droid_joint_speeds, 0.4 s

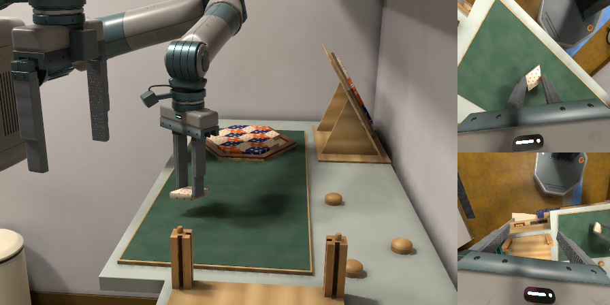R joints 120 46 -92 118 -62 98 -107, 475 -218 263, 0 0 -100, 0 100 0, 128. L joints 108 36 -108 125 -82 76 -30, 482 137 69, 0 -1 -100, -90 43 0, 40. Torso joints 586. Base. Camera 940 -812 500, -35 88 -32, 93 37 0

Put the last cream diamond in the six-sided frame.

[0.00, 0.00, 0.00, 0.00, 0.00, 0.00, 0.00, 0.00, 0.08, 0.57, -0.13, -0.02, -0.03, 0.11, -0.01, 0.77, 0.001, 0.000, 0.000, 0.000]
